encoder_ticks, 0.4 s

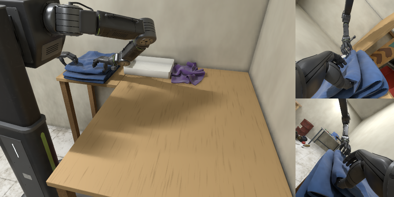R joints 74 46 -121 93 13 33 43, 430 -66 70, 3 56 -83, 4 83 56, 47, tips 11 10 104, 18 69 105, 3 69 105, -11 70 102, -23 72 92. L joints 72 56 -119 99 19 29 37, 425 115 70, 12 -54 -83, -18 81 -56, 46, tips 11 -11 105, 18 -70 106, 3 -69 106, -11 -70 102, -23 -72 92. Torso joints 776. Base. Camera -588 -723 612, 80 27 -54, 32 -95 0
2892,2567,675,3109,2202,2425,2542,47,11,10,104,18,69,105,3,69,105,-11,70,102,-23,72,92,2865,2682,692,3176,2263,2380,2469,46,11,-11,105,18,-70,106,3,-69,106,-11,-70,102,-23,-72,92,776,0,0,2048

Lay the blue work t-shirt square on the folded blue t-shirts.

2883,2578,677,3128,2200,2416,2532,53,17,4,105,18,69,105,3,70,105,-11,70,102,-23,71,92,2853,2693,696,3197,2264,2369,2456,52,16,-4,105,17,-70,106,3,-69,106,-11,-70,102,-23,-71,92,776,0,0,2048
